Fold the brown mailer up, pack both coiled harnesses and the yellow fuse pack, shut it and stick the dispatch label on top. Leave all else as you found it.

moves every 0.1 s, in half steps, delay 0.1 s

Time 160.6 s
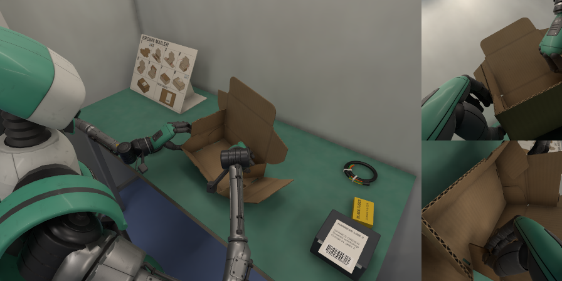C539 R517654398555580525452505588000t517539624i522554626m504549624r490536614l472550609e496631284 L471647428578552535453586478041t516483624i518427625m504426625r488432621l472430609e350631452

L500516502495502495500t499500500i503497500m500497500r500492500l500492500
L500518504495500495500r500493500
L497520506493500495500i502496501m500499500
L497518508493500495500i502496501
L499518510492500497500i503496501l500499500
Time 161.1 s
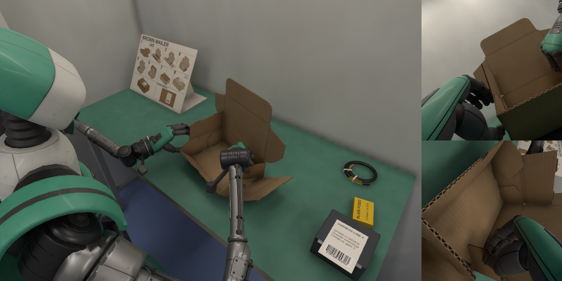C539 R517655398555579525452506587000t517539624i522554626m504549624r490537615l472550609e496631284 L470651429580550532456586474043t515483624i519426625m504424625r488424621l472422609e349632452

L499518510492498499500t500502500i503494500m500498500r500498500l500497500
L495512507491496511500t500508500i502488500m500492500r500492500l500493500
L493506507489494523500t500513500i502482499m500487500r500487500l501491500e501482510
L491502507486492531500t500516500i500481499m500485500r500485500l501489498e503478512
L491502505486492533500i499491500e505480511
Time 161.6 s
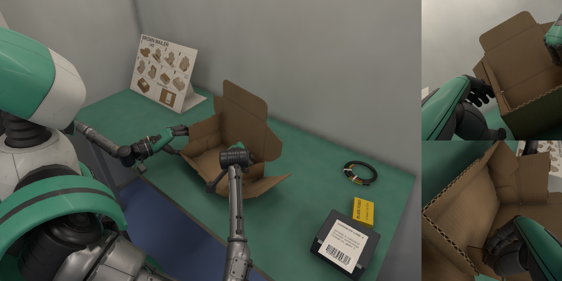C539 R516655398555579526451506587000t517538624i522553626m504549625r490538615l472550609e496631284 L468654431576558529452581465060t515490624i523413625m504416625r488416622l472414610e348630452

L494502503484494532500i498499501l500494498e509484511
L496502502482494532500r500498500l500498499
L500504502478496530500i499502500m500499500l499498500
L506502503477496527500l499498499
L504502500477496527500
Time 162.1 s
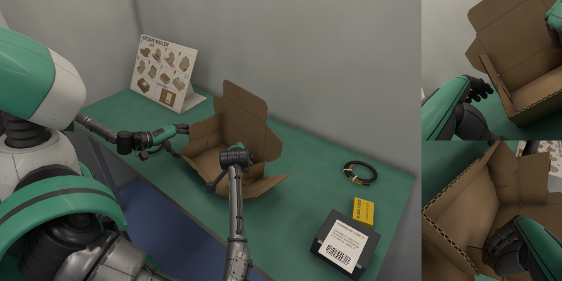C539 R516655398555579526451506587000t517538624i522553626m504549625r490538615l472550609e496631284 L466656431555580522435558451081t515501624i521405626m504406625r488405622l473406607e350626455

L502498496477494527500l500499500
Ri499493497m500497498 L499494492477490523500l501501501
L495494487480482520500l500501501
L496494483486474512500l501500500
L496494479493468507500l500499500e560538487
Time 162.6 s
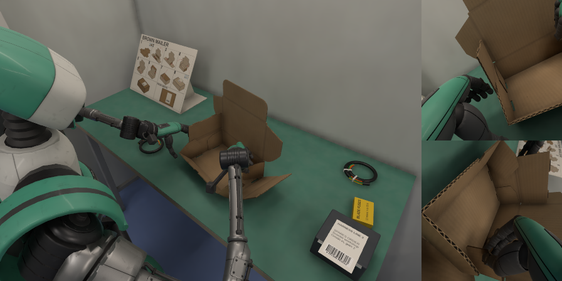C539 R516655398555579526451506587000t517538624i522554625m504549624r490538615l472550609e496631284 L464655429535593507430531436081t515501624i521405625m504406625r488405622l473405607e358627456

L498496480498466502500
L500496482502466498500
L501498488502478498500
L502500496502492500500
Rr498508506
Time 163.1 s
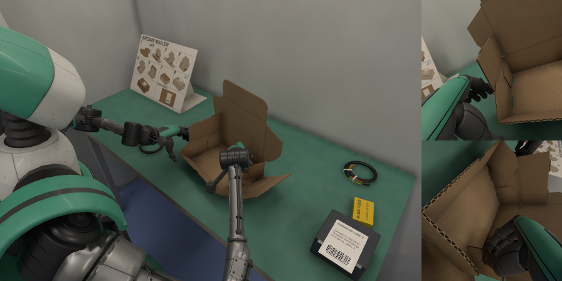C539 R516655398555579526451506587000t517538624i522554625m504549624r490538615l472550609e496631284 L463654424531594513449528419081t515501624i521405625m504406625r488405622l473406607e372637452

hold
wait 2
L500500500
L500498500
hold
L502500500
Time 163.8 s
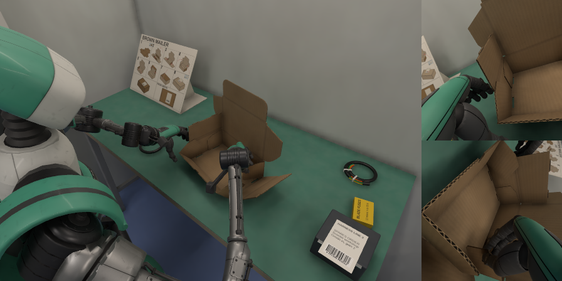C539 R516655398555579526451506587000t517538624i522554625m504549624r490538615l472550609e496631284 L463654424531594514449529419081t515501624i521405625m504406625r488405622l473406607e372637452

hold
hold
R500520498 L506494497508496497500
R500522498 L511488495517492492500
R500524498 L513486495521492492500
L513488495521492492500
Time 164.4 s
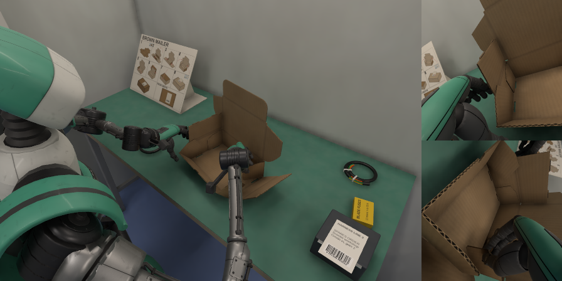C539 R516655398555579526451506587000t517538624i522554625m504549624r490538615l472550609e496631284 L464652424534591522453537419081t515501624i521405625m504406625r488405622l473406607e375638451

Ri499492497r498509507 L512486497523492495500
L512484501523494497500
L514484502525496497500
L516486502527498495500
L518490502525504497500t501499500e509508493
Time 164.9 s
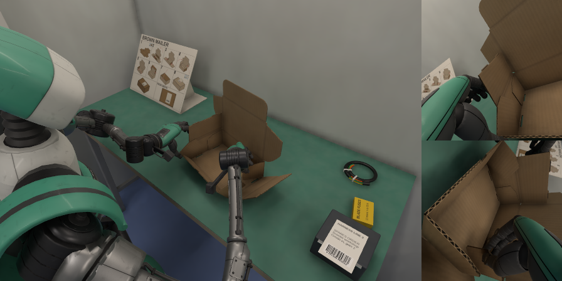C539 R516655398555579526451506587000t517538624i521553625m504549624r490538615l472550609e496631284 L467647424536583543460555427081t514502624i521405625m504406625r488405622l473406607e384640448

L520492502520512498500e489512495
L520496502516520500500t501498500i500501500e474508501
L520498504512524501500e468494512
L518502504506526501500t502497501
L517502506504528498500i501500500
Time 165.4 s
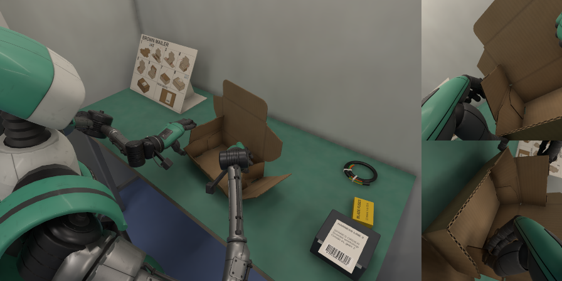C539 R516655398556579526451506587000t517538624i521553625m504549624r490538615l472550609e496631284 L472645425544575550451566443081t514502624i521406625m504406625r488405622l473406607e381640448

L517504506502530498500
L517506506498530500500
L517508506496528502500
L517508506498526504500t501497500
L514506504498518504500
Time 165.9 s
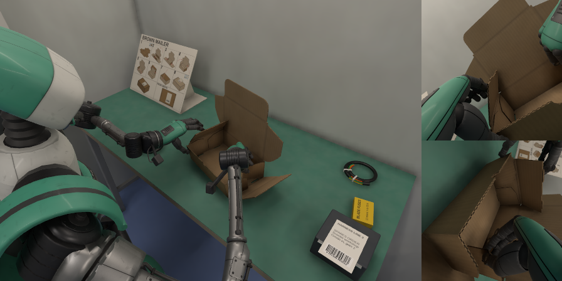C539 R516655398556579526451506587000t517538624i521553625m504549624r490537615l472550609e496631284 L475646426554575539439566456080t515501625i520406625m504406625r488405622l473406607e370633454

Li502500500
hold
L506504499500500500500i503499500
hold
Li503499501
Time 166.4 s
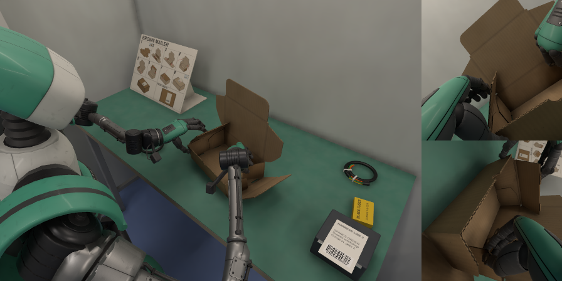C539 R516655398555579526451506587000t517538624i521554625m504549624r490537615l472550609e496631284 L476646426556576534436566461080t515501624i520406625m504406625r488405622l473406607e368631456

L506504499500502500500t500498500i502504501m500503500r500503500l500503501
L504504498503508494500t500499500i501510500m500508500r500508500l500505502
L500504498505512489500i500511500m500511500r500511500l500505502
L498506498506516487500t500497501i500499500m500499500r500504500l499501500
L496506498506516487500t500490501i500500501m500497500
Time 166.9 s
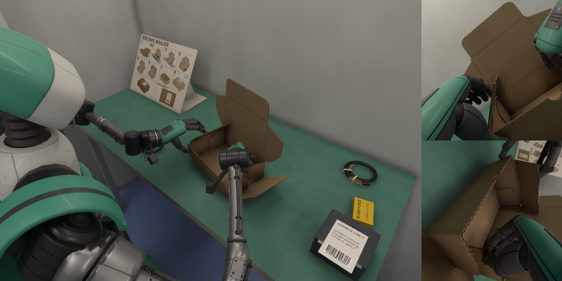C539 R516655398555579526451506587000t517538624i521554625m504549624r490537615l472550609e496631284 L476646426562571533437570466074t515502624i520410625m504414625r488414622l473411609e365630456

L496506498506516487500
L498504498506516485500t500490500i501504500m500501499r500500499
L498504500506516485500m500501500r500501500
L498504500506516485500
L498504500506516485500t500492500i501505500m500502500r500502500l499499499
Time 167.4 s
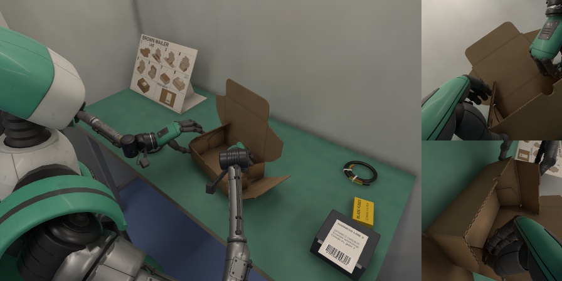C539 R516655398555579526451506587000t517538624i521553625m504549624r490537615l472550609e496631284 L475646425574562527443579477072t515497624i519408625m504411625r488413621l473414610e356626456

L498502500506518485500t500492500r500502500
L498502500506518485500t499492500i501505500m500503500r500502500l499499499
L498504500506514485500t499491500i501505500r500502500l499499499
L502502500503510490500m500502500r500502500l499499498
L504502500i501505500m500502500r500502500
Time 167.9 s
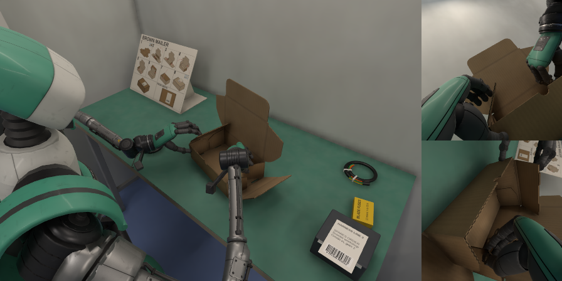C539 R516655398555579526451506587000t517538624i521554625m504549624r490537615l472550609e496631284 L474647424585549518452587490066t516493624i520411625m504414625r488416621l473418611e350623456

hold
Lt500492500i501505501m500502500r500502500l500500499
L506500501500502500500
L508502501499512506500
L510504501500524514500
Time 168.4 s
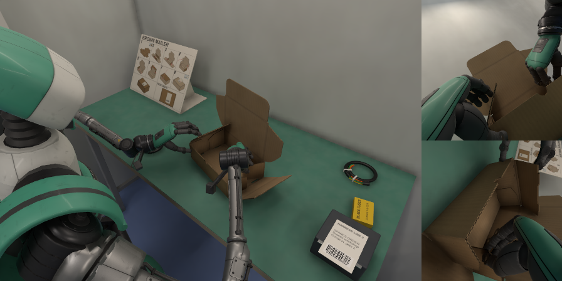C539 R516655398555579526451506587000t517538624i521554625m504549624r490537615l472550609e496631284 L474646424586549515452587491062t516492624i520413626m504416625r488419621l472417609e350623456

L510506501500530518500
L512506501502532520500t500494500i501505500m500501500r500501500l500501500
L512508501503528525500
L514508500507522529500
L514508498508518531500t499494500i501505500m500503500r500502500l500501500
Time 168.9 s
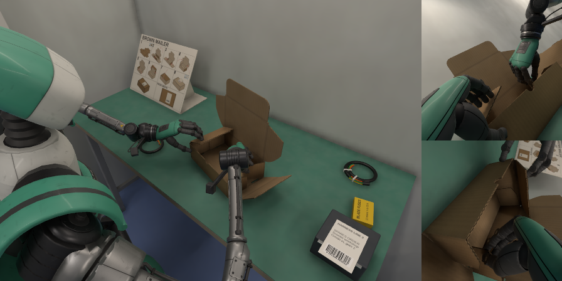C539 R516655398556579526451506587000t517538624i521554625m504549624r490537615l472550609e496631284 L475648423578563497438578505057t517487624i520414626m504417625r488419621l472418609e347615458

L515506496512514532500i501505500r500503500l500503500
L515506494519506528500t498494500m500503500r500503500
L513508493525500527500t498494499i501504500m500503500r500503500l500503500e550454518
L511512493527496527500
L511512495529492526500
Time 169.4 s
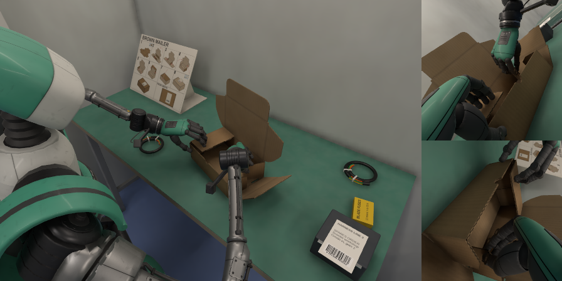C539 R516655398556579526451506587000t517538624i521553625m504549624r490537615l472550609e496631284 L476650422557582503419555521049t517485624i520420626m504420625r488423621l472421609e355605463

L511514495531492524500t499492499i500502500m500503500r500503500l500503500
L511514495529492526500
L512514497527494529500
L512514497525494531500i500502500m500502500
L512516499520496533500i500504500m500503500r500502500l500502500
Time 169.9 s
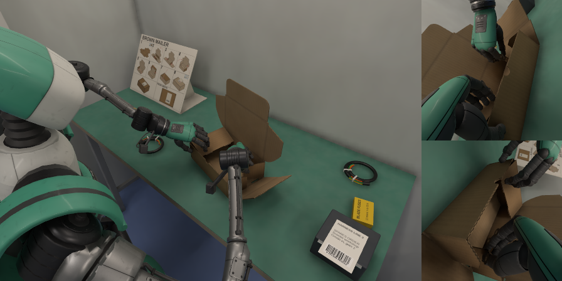C539 R517655398556579526451506587000t517538624i521553625m504549624r490537615l472550609e496631284 L477652421539589525409533525044t517482624i521422626m504423625r488426621l472424609e369599465

L512516501516496536500t499494500e573464493
L512516503514494538500
R500524500 L512516503514492538500
L510518503512492538500t498497499i500499499
L509514505510494535500t498499500i500498500
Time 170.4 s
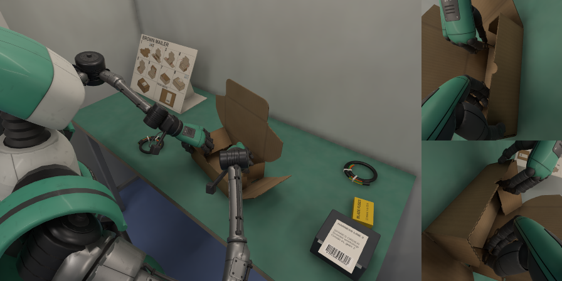C539 R517655398555579526451506587000t517538624i521553625m504549624r490537615l472550609e496631284 L478655421506591540403497522039t517480624i521426626m504426625r488428621l472426609e388591463

L507510505505496523500t498500500m500499501
Lt498500500i500498500
Lt499498500i500501500m500501500r500502500l500502500
Lt499498500
L499504506t499499500i500501500
L493504509498504496500t499501500i500498500m500498500r500498500l500497501
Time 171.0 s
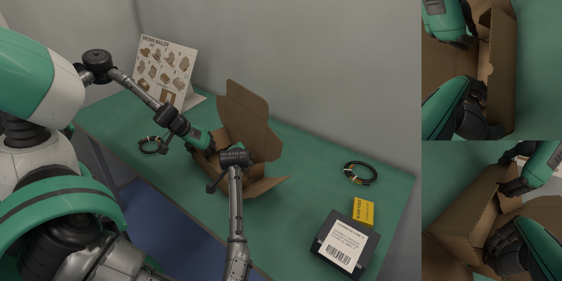C539 R517655398555579526451506587000t517538624i521554625m504549624r490537615l472550609e496631284 L479657421494590543403484520041t516481624i521425625m504426625r488429621l472428609e396589460

L484504514497510492500t499506500i500494500m500493500r500493500l500491501
L480502518497518492500t499509500i500492500m500491500r500493500l501487500
L480502520499524494500t499509500m500492500r500492500
L487504521498530498500t499506500m500495500r499492500e450496510
L494504519498534500500t500502500r499494500l500498500
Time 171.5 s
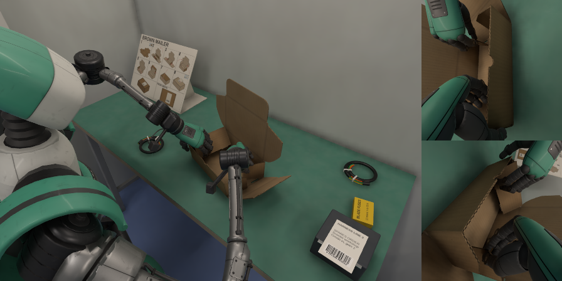C539 R517655398555579526451506587000t517538624i521554625m504549624r490537615l472550609e496631284 L475656424505591541406490532057t515489624i521418625m504417625r488419622l473416609e386590463

L502504514498536502500r500497500
L507506511498534504500r500501500
L513506508493532507500m501501500
L515504506489532511500m501501500
L518504502484528514500i501500500m500502500
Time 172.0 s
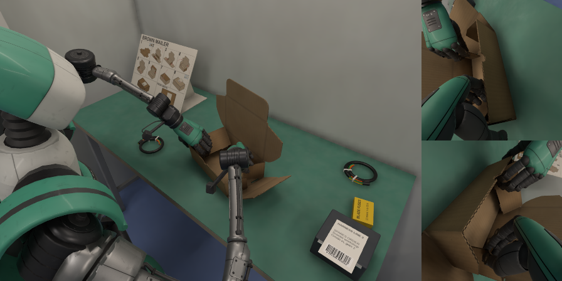C539 R517655398555579526451506587000t517538624i521554625m504549624r490537615l472550609e496631284 L476657427515592536420490560060t515491624i521416625m504414625r487415622l473414609e379589464

L518502500482522516500
L514502500487514511500
hold
hold
hold
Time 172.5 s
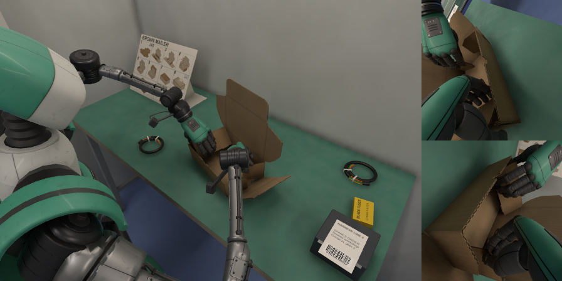C539 R517655398555579526451506587000t517538624i521554625m504549624r490537615l472550609e496631284 L479657426511597523433490573059t515491624i521416625m504416625r487415622l473414609e383589464

R500520498497500506500t500513495i499493497m500498499 L501500506492506503500t500495500m500505500r500505500l500504500
R500516498498500504500t499512495i499494497 L503496510483512504500
R500512500t499510496m500499499 L503496512479516504500t500495500m501500500r500505500l500504500
R500508500500500504500t499509497i500495498 L503496512479516504500t500496500m500498500r500505500l500504500
R502504500500500502500r498510506 L503496512479516506500t500496500m500498500l500504500
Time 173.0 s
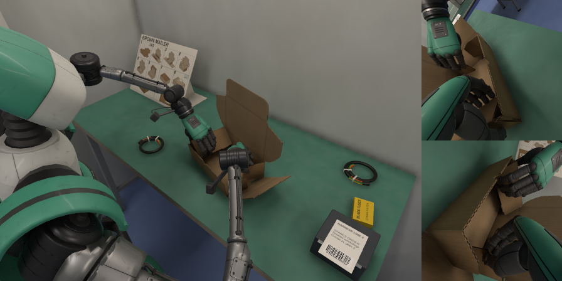C539 R517655398556579526451506587000t517539624i521554625m504550625r490537615l472550609e496631284 L479657427511599513439496579054t515486624i522416625m504419625r487420622l473418609e382592464

R502500500t499508497 L503496510481514506500t500496500r500503500l500504500
R504498496497500506500t499507498r498509505 L501498508490510503500t500498500i499503500m500502500r500499500l500499500e508504499
R507498495497500510500t499506498 Lt500495499i499505500m500503500r500499500l500499500
R507498491495500509500r498507504 L502502500500500500500
R507498489493500509500i499495498 L502502500t500494499i500505500m500504499r500501500l500501500
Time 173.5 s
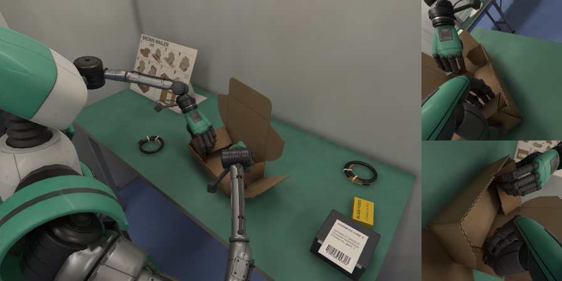C539 R517654397554580525451505587000t517539624i521554625m504551625r489540617l472550609e496630284 L479656429509600500447505585050t516482624i521417625m504417625r487423622l473421610e384595464

R509498491495500509500t499506498 Li500505500l500502500
R509498491495500509500t499504499i500497499m500497499r499504502 Lt500493499m500504500
Rt500502500i500499500m500499500r500501501 Lt500492499r500501500l500502500
R502502496498500504500t501500500i501501501m500500499r500499500l500501500 Li500504500r500501500
Rt500499499i500502500m500501499r500501500l500502500
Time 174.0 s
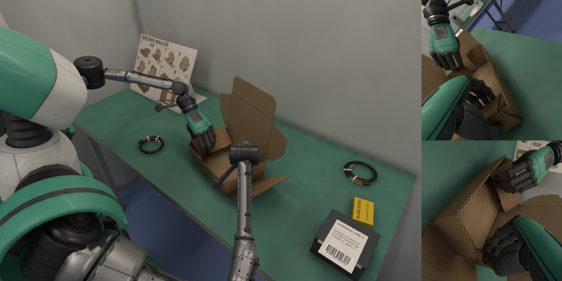C539 R519653395549584522451506587000t516538624i521554625m504552626r489542618l472550609e497628284 L479656429509600500447505585046t516481624i521420625m504420625r487423622l473423609e384595464

Rt500499500i500503500m500502500r500502500l500503500 Lt500492499i500504499m500503499r500501500l500501500
Rt500498500i500504500m500502500r499504501l500503500 Lr500501500
Rt500495500i500507500m500507500r499506501l500507500
Rt499489500i500511500m500512500r498523503l500516500
Ri500510500m500512500r499526504
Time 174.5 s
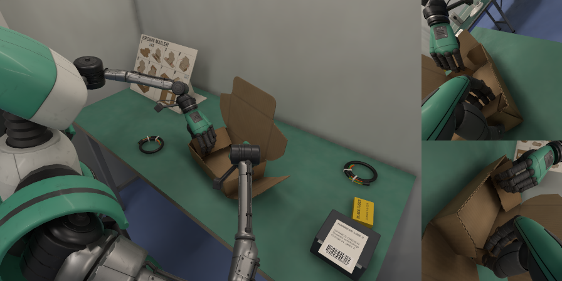C539 R519653395548585521451506587007t517535624i521559625m504556625r488543617l472554609e497628284 L479656429509600500447505585045t516481624i521422625m504421625r487425622l472424609e384595464

Rm500508500r499528503l500509500 Li500503500r500501500
Ri500501499m501504500r501523503l500505500
Rr501510501
Rr500498501
Ri500499500r499494501
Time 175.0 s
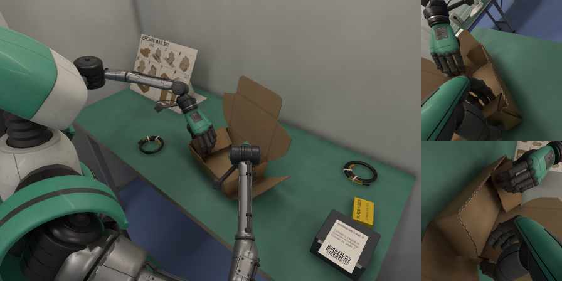C539 R519653395548585521451506587028t516526624i521569625m504569625r488576621l472570609e497628284 L480656429509600500447505585044t516480624i521421625m504421625r487425622l472424609e384595464

Rr499494501
Rm499499500r500497500
hold
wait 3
R498500502
hold
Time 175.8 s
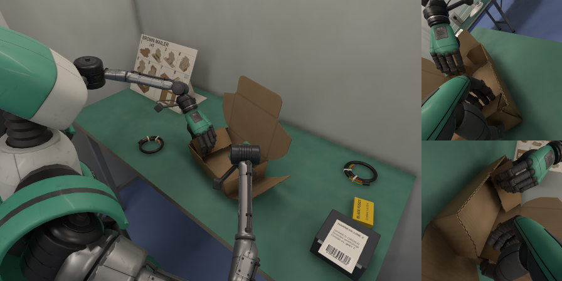C539 R519653395548585521451506587028t516525624i521568625m504568625r488569621l472570609e497628284 L480656429509600500447505585044t516480624i521421625m504421625r487425622l472424609e384595464

hold
hold
R496476498t499494500i500507500m500506500r500506500l500507500
R493454495t499488500i500512500m500512500r500512500l500512500
R489444493502506502500t500484500i500516500m501516500r500516500l500516500
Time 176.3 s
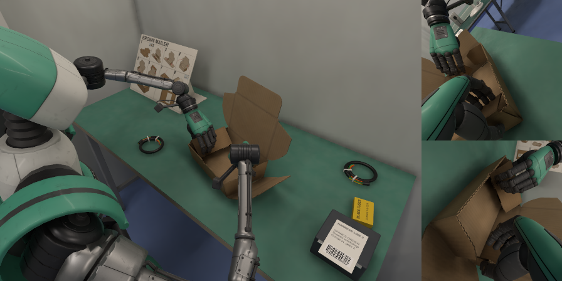C539 R519651395548585521451506587030t515524624i521569625m504569625r488570621l472572610e498628284 L480656429509600500447505585044t516480624i521421625m504421625r487425622l472424609e384595464

R489448493501512506500t500482500i500517500m501517500r500517500l501514499
R491458493503520510500t500482500i500517500m500518500r500517500l501513497
R491472495504528515500t500485500i500518500m500518500r500516500l501512495
R493480495506532515500t500484499m500516500r500513500l500513494
R494482497506534515500l499510495
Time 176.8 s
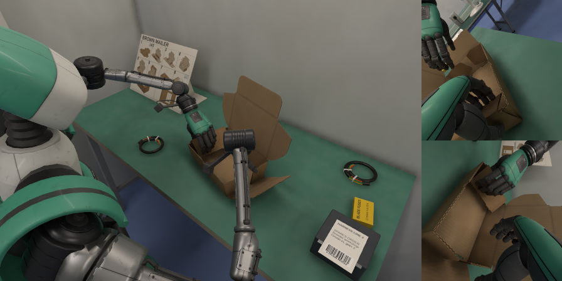C539 R516640393545588517463501593083t515498625i521597625m504596626r487596622l473595607e499625285 L480656429509600500447505585044t516480624i521421625m504421625r487425622l472424609e384595464

R495488495506534517500i500504499r500506500
R493488495506534517500
R493490495506534515500
R494492497507532513500
R494494497507532513500
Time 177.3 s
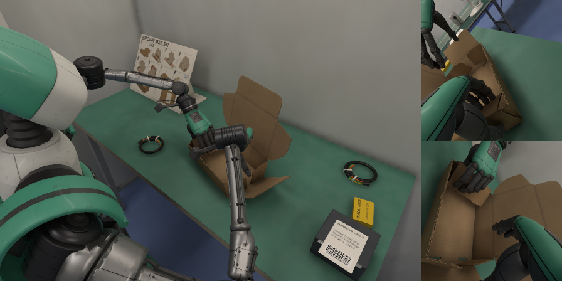C539 R514636391536593510491493599096t515488623i522606624m504606626r487607622l472605602e499626285 L480656429509600500447505585044t516480624i521421625m504421625r487425622l472424609e384595464

R495494495507534513500
R493496495509534513500 Lt499492499i500504500r500501500l500501500
R495498495509534511500
R494498497509534509500
R494500497507536509500
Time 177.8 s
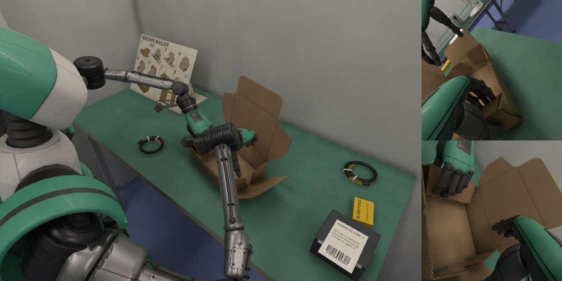C539 R512635390526596507526486596096t515488623i522606624m504606626r487607622l472605602e498628287 L480656429509600500447505585044t515480624i521422625m504421625r487426622l472425609e384595464

R492500497507536509500
R492502497509534509500e497506510
R492502497509534509500
R492504497509534507500
R492504497507536507500
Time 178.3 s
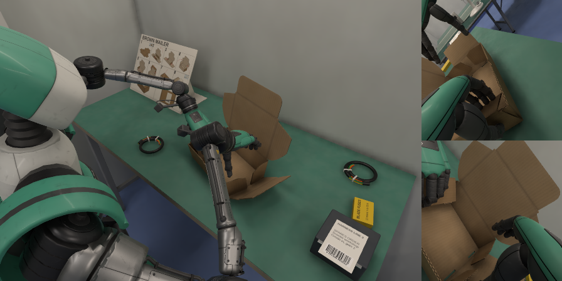C539 R510635389519598507556483581096t515488623i522606624m504606626r487607622l472605602e497631290 L480656429509600500447505585043t515480624i521422625m504421625r487426622l472425609e384595464

R494504497507536507500
R494502497509534507500
R492504497509532507500
R496502498504520504500
R498502500500508502500
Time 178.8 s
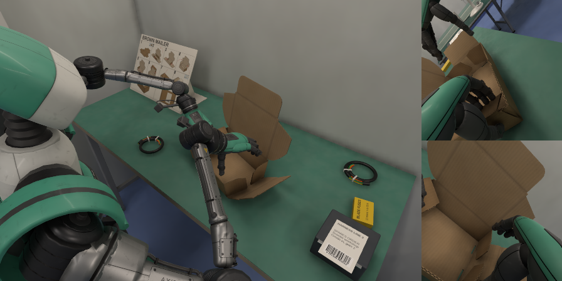C539 R508636388515598510580482558096t515488623i522606624m504606626r487607622l472605602e496634295 L480656429509600500447505585043t515480624i521422625m504421625r487426622l472425609e384595464

hold
R500500500
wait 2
Rt500497499i500504498m500502499
Rt499489495i500513493m500509495r500505497l500502499
Rt499482491i499517490m500513492r500513492l499507495
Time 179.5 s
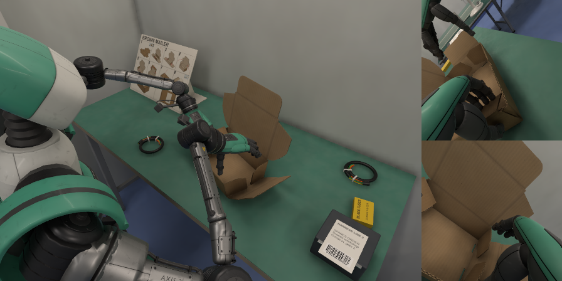C539 R508637388515598509582483555096t515488623i522606624m504606625r487607622l472605602e495635296 L480656429509600500447505585043t515479624i521422625m504421625r487426622l472425609e384595464

Rt502480486i500521485m500519486r500516489l498515488
Rt500487489i500516486m500513489r500515489l498516485
Rt500493492m500510491l499512489
Rm500506495r500508493
Rm500504498l499504495
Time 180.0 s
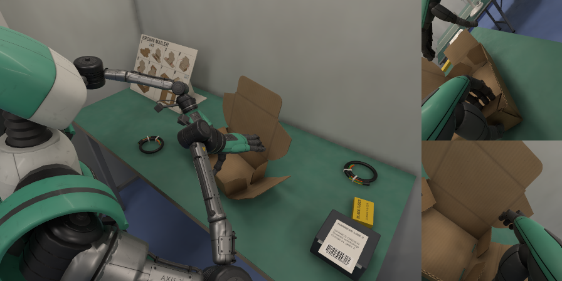C539 R508637388515598509582483555096t515464607i521629608m504628609r487626608l470621588e495635296 L480656429509600500447505585043t515479624i521422625m504421625r487426622l472425609e384595464

Rt500502502i500498503m500498503r500497503l501497503
R502512496500504500500t500504504i500495504m500495504r500496504l501497504
R505524495500508498500t500505505i500495505m500495505r500495504l501498503
R505532495502508498500t500505504i500494505m500495504r500496503l501498502
R503532494502508498500m500496503
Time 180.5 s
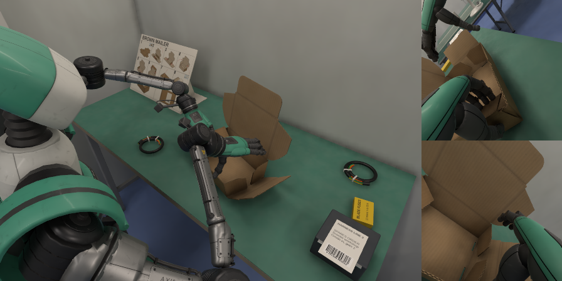C539 R509640388516598509584482552096t515468611i521625611m504625613r487625609l471620590e495636295 L480656429509600500447505584043t515479624i521422625m504421625r487426622l472425609e384595464

R503534494500510498500t500503502i500497502
R503538494500508498500t500502501i500496502
R502538496t500499500i500499500
R500536498t501500500i500499500e494504485
R500522500t500505503i500497501m500498501
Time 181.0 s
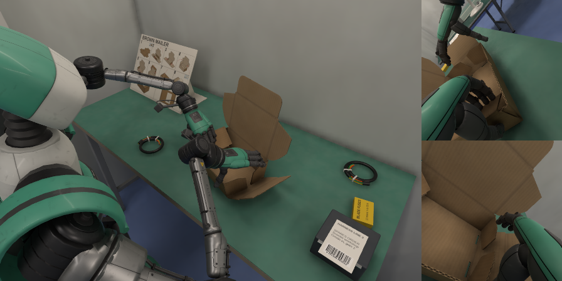C539 R509650387517598509586481547096t515471613i521620615m504622615r487622612l471618591e492639292 L480656429509600500447505585043t515479624i521422625m504421625r487426622l472425609e384595464

Rt500501500i500501499m500500501
R500502500i500502499
Rm500501500
hold
R502500500500500502500
R502500500497500506500
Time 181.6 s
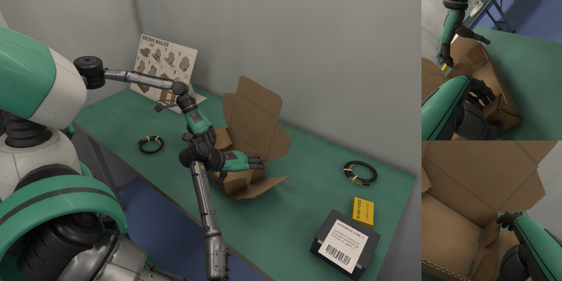C539 R509652387517598509586481547096t514473614i521621614m504622616r487622612l471618591e492639290 L480656429509600500447505585043t515479624i521422625m504421625r487426622l472425609e384595464

R502502500497498506500 Lt501493499m500502501r500502499
R502502500497498506500t501502502i500499502m500496503r500497502l500498502
R500500500498498504500t501507505i500493506m500491506r500492506l500493506
Rt501512507i500488508m500487508r500488508l500490508 Lt501492499i500504500m500503500l500501500
R498500502498498502500i500485508m500485508r500488507l500490508
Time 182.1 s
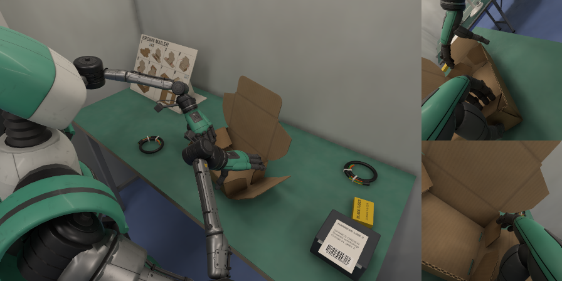C539 R510652387513599508586485548096t515475616i521620616m504622617r487619614l471616593e492639291 L480656429509600500447505585043t516479624i521422625m504421626r487427621l472425609e384595464

R498502502498498504500t500504502i500492504m500484506r500489505
R500504502497496506500t500493496i500494503m500491504r500495502l501495504 Lt500493499r500500501
Rm500492503r500497501l501496503 Lt500495499
R500504500498498504500t500493495m500494502 Lt500496499i500503499
R500504500498498504500t500504501m500497500 Li500502500m500502500r500501500
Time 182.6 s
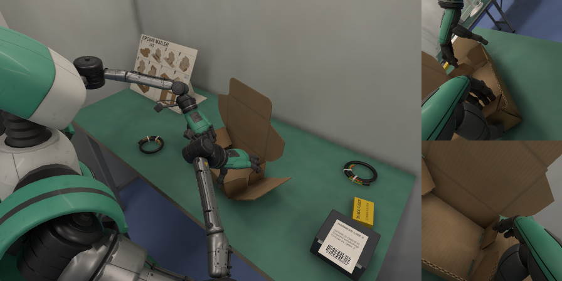C539 R509651387513599507585485550096t515478618i521606624m504611624r487606621l472605602e492638292 L479656429509600500447505585042t515479624i521422625m504422626r487427621l472426609e384595464

R498504502497498506500t500514506i500495502m500495501 Lt500496500
R498502502497496506500t501523508i500490503m500492501 Lt501494500i500502500
Rt501522506i500488502m501491501 Lt501493499
R500500502t501518504i500492502r500497500l500499501 Li500503499m500502499l500501500
R500500502498498502500t501516504i500486500m500484501r500493500l500495503 Lt499496499r500501500
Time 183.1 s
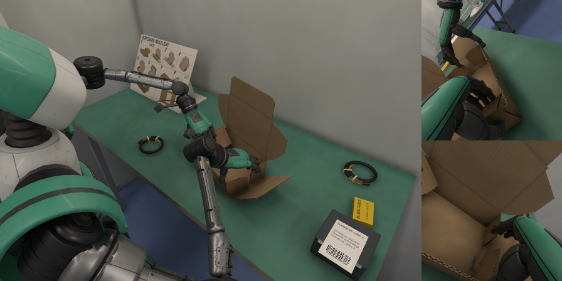C539 R509651387510599506584488552091t515494623i521595627m504604624r488605622l472603603e493638292 L480656429509600500447505585042t516479625i521422625m504422626r487428622l472426609e384595464

Rt501496501i500507498m500498501r500496500l500497502 Lt498497500i500503500
R500498500t501486499i500514497m500506501r500503500l500502499 Lt498496500
Rt500483497 Lt498494499i500504500r500501500
Rt500492498 Lt498495499i501503500
Rt500499500 Lt498497499
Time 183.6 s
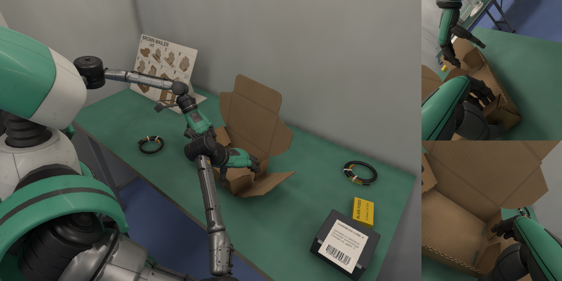C539 R509651387510599506584489553096t516490624i521603625m504603626r488604622l472602604e493638292 L480656429509600500447505584041t516479625i520422625m504423625r487429622l472426609e384595464

R500496500t500498499i500504498m500505498r500504499l500503498 Lt498498500i501502500
R500490500t499491496i500513494m500510495r500510496l500507495 Lt498499500i500502500
R500486500t499487493i500514492m500514492r500515492l500511492 Lt498498500
R500484500t501484490i500518488m500515490r500516489l499515488
R502486502502500498500t503488492i500512491m500511492
